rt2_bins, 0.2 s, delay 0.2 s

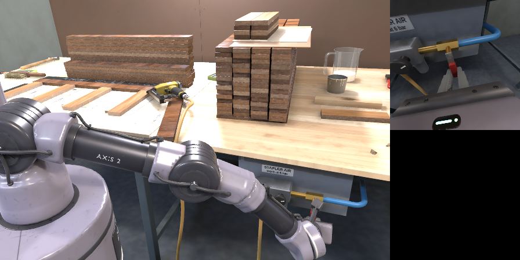R 730 -68 577, 66 56 -50, 68 -73 8, 16. Camera 154 -618 1259, 32 84 -43, 92 -39 -6

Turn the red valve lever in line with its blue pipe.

0 132 124 130 108 108 129 255
